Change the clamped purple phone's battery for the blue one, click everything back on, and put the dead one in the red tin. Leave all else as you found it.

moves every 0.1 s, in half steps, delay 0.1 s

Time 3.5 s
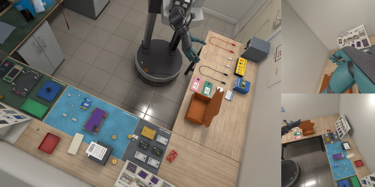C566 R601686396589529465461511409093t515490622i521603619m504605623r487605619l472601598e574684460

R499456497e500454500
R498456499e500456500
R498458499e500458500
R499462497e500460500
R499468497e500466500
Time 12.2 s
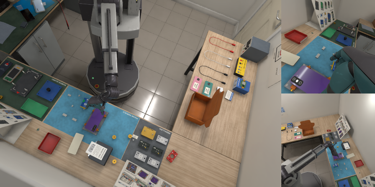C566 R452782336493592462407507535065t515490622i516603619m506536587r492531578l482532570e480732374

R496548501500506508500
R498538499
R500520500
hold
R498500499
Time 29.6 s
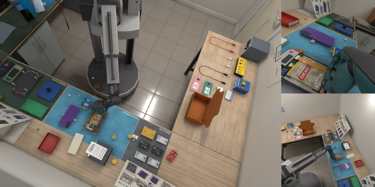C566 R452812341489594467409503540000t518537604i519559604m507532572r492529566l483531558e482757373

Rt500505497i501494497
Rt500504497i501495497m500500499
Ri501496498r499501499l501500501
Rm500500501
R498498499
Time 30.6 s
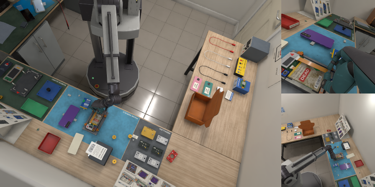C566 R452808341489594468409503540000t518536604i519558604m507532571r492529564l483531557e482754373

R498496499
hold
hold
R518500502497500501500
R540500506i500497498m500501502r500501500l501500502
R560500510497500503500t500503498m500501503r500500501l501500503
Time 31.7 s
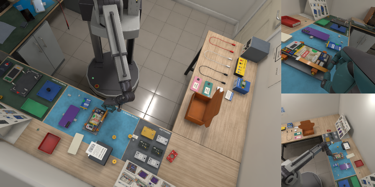C566 R474806345485592464409501540000t518536604i519559604m507533575r492529568l483531560e502754378

R528546505t500503498m500500499r500500498l501500500
R515546500i500497499m500500501r500500499l501501501
R504536499l501501502
R500526500m500501502r500500501
R498514499l500500503
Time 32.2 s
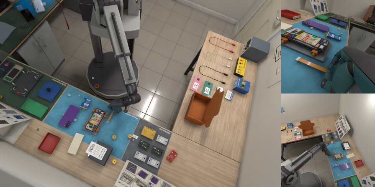C566 R482817346484592463409500540000t518537604i519559605m507533576r492529569l483531561e509764378

hold
hold
Rt500501499i500498499l501500500
R498500499t500501500i500501500l500500499
Rt500499500
hold
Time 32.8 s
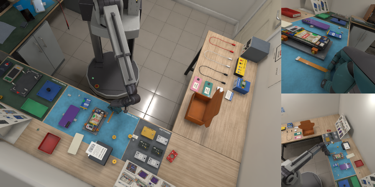C566 R482819346484592463408500540000t518537604i519559605m507534577r492529570l483531562e509765378

Rt500498500i500501500
Rt500497500i500502500r500500501l500500501
Rt500494501i499506501m500500501l500500502
Rm500501505r500501503l501500504
Rt499497500m500501506r500501503l500501506
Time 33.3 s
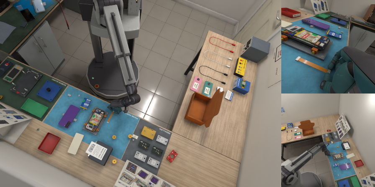C566 R482819346484592463408501540000t518533604i519562605m507534578r492529570l482531562e509765378

Rm499502507r499501503l500501506
Ri500501500m499501503r499501503l500502505
Rm500501503r499501503l500501502
R499498497m500501502r500501503l500501502
hold
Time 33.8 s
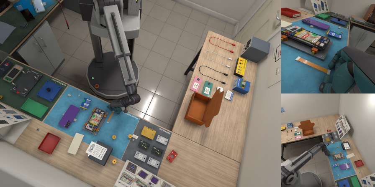C566 R482819346484592463408500540005t517530604i518566605m506535585r491531577l482532569e509765378

R498488499r500500501
R496470499l501500501
R488454492
R476444484
R458452474501500498500
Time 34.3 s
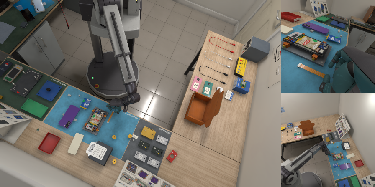C566 R480811345484592463408501540006t517530604i518566605m506536586r491532578l482532570e508759378

R440470464501500496500
R430488457503500497500
R426498454
R428500454503500499500
R433500458503500497500
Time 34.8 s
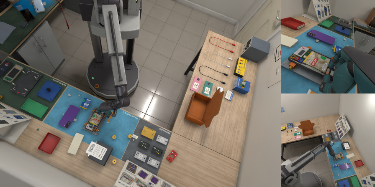C566 R463805334487593466409502540006t517530604i518566605m506536586r491532578l482532570e494753369

R442502465503500497500
R454502473
R472500483500500500500
R488500492
hold
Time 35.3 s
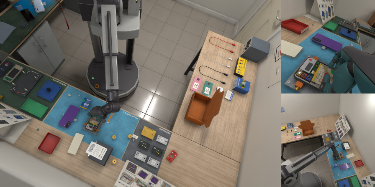C566 R451805327489594468409503540006t517530604i518566605m506536586r491532578l482532570e481752360

hold
hold
R498504499t500496500i499503500
R498508499t500493501i499506500
R499510497t499490502i498509500
R501510498t499489503i499511500
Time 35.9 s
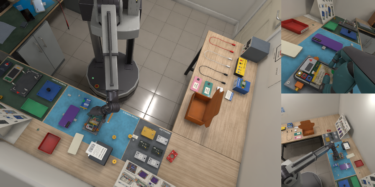C566 R451806327489594467409503541010t517527604i517569605m506536586r491532578l482532570e481753360

R501510498t499491503i499509502
R498510499t499494502i499506502
R498510499
R498510499
R499510497
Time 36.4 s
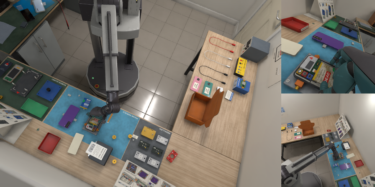C566 R451809327489594467409503541028t516515607i516580607m506536586r491532578l482532570e481756359

R499510497
R498510499
R500510500
R500506500
hold
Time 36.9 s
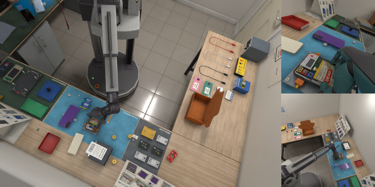C566 R451812327489594467409503540028t516515607i516581607m506536586r491532578l482532570e481758359

hold
Rt500504499
Rt500505498
hold
R498504499t500503499i501495499
Rt500504500i501492499m500499498r500499497l501500498
Rt500504499i501491498m500498496r500499496l501500497
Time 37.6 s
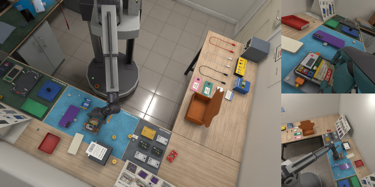C566 R451812327488594467409503540026t517518607i516581607m506536586r491532578l482532570e482758359

Ri500494499r500499496
Ri500496499m500499496r500499496l501500498
hold
Rt499506499i500495500r500499497l501500498
Rt500506499i501494499m500500498r500500497
R498502499
Rt500508499i501492499m500499498r500500497l501500499
R498500499t500511497i501491497m500499498l501500499
hold
